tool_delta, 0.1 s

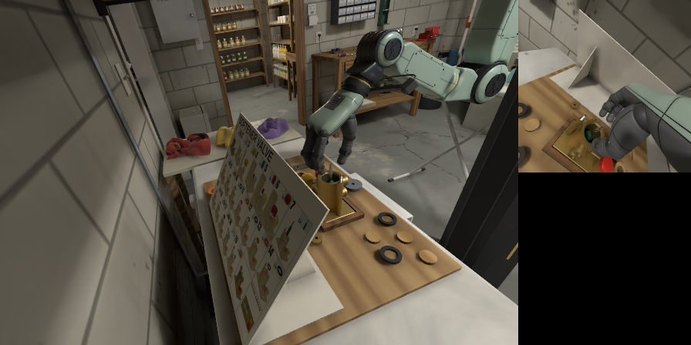R 134 313 489, -2 100 -1, -92 -3 -39, 46, tips 19 23 149, 31 89 150, 8 88 150, -14 49 80. Base. Camera 476, -7 55 83, 99 13 0

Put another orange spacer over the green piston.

R488506465500500500501t500499500i500501500m500501500r500500500 B500500500
